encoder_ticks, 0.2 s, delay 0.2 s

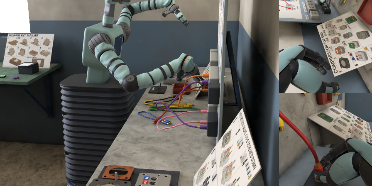R joints 48 42 -18 89 94 -76 -56, 622 -191 133, 63 2 -78, -3 100 -1, 8, tips 12 27 105, 17 48 106, 4 47 105. L joints 72 119 -52 99 157 -63 -68, 473 460 387, 58 21 -79, -34 94 0, 27, tips 13 -19 104, 18 -59 105, 3 -59 105. Torso joints 213. Base. Camera 656 -2154 659, -18 94 -28, 98 19 -2
2591,2529,1838,3064,3118,1189,1406,8,12,27,105,17,48,106,4,47,105,2867,3407,1453,3170,3830,1330,1276,27,13,-19,104,18,-59,105,3,-59,105,213,0,0,2048

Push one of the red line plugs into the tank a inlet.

2601,2522,1836,3041,3118,1190,1394,0,14,47,97,16,33,99,4,42,103,2866,3402,1455,3166,3827,1328,1278,27,13,-19,104,18,-59,105,3,-59,105,213,0,0,2048
